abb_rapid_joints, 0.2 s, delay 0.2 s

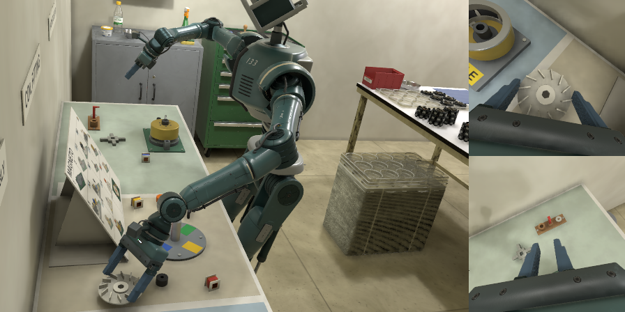R joints 117 79 -116 123 -119 69 63, 479 -372 1086, 59 -15 -79, -23 -97 1, 26. L joints 67 69 -92 60 -106 32 33, 548 634 896, 54 28 -80, 47 -88 1, 96. Torso joints 460. Base. Camera 608 1495 1649, -29 -86 -42, -96 25 14
T_ROB_R: MoveAbsJ [116.5,78.9,-115.8,123.1,-119.2,68.7,63.4], vmax, fine, tool0;
T_ROB_R: g_MoveTo 26.4;
T_ROB_L: MoveAbsJ [67.4,69.0,-92.4,60.2,-105.5,31.5,33.1], vmax, fine, tool0;
T_ROB_L: g_MoveTo 95.8;
Set_torso [460.4];
Set_base [0.0,0.0,0.0];

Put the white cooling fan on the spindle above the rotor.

T_ROB_L: MoveAbsJ [76.0,78.9,-88.3,82.5,-114.5,46.9,41.9], vmax, fine, tool0;
T_ROB_L: g_MoveTo 86.3;
Set_base [-0.1,-0.1,0.0];
